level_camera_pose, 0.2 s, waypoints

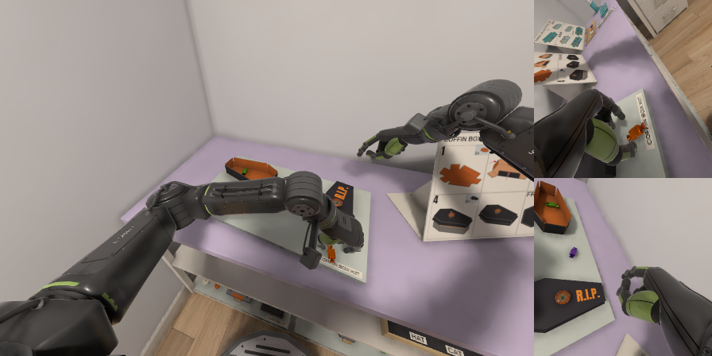R 310 302 397, 0 100 0, -29 0 96, 0, tips 33 78 95, 29 110 121, 5 41 64, -10 38 59, -22 37 54. L 170 429 223, 3 99 16, -99 0 17, 26, tips 15 -19 124, 15 -75 126, 6 -43 74, -10 -40 66, -21 -39 59. Base. Head 8 41. Camera 484, 0 66 75, 100 0 0
R577575349500600500471500596000t500500500i500500500m500500500r500500500l500500500 L542607306503599516401500517026t500500500i500500500m500500500r500500500l500500500 B500500500 E500500

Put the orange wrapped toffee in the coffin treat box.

Rm500499501r500499501 L542610306503599516401501514020t500496501i500506500m499500500l499500500
